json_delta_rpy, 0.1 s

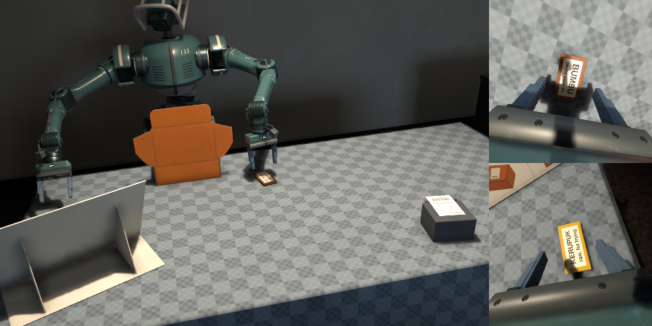R 668 -470 77, 67 2 -74, 2 -100 -1, 85. L 625 283 72, 13 3 -99, 19 -98 0, 81. Base. Camera 2188 -44 853, -89 14 -44, 19 98 -6

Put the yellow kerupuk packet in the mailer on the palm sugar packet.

{}
